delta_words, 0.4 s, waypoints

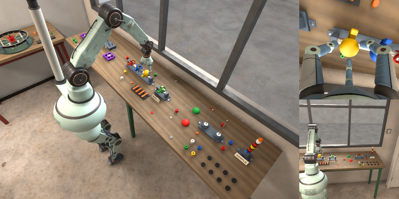R -17 926 1080, 1 100 0, -42 0 91, 62, tips 0 -39 147, 34 19 146, -34 19 147. Base. Camera 1021, 0 76 64, 100 0 0

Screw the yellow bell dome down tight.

R right 0 ccw 51 open 1t500500500i500500500m500500500 B500500500
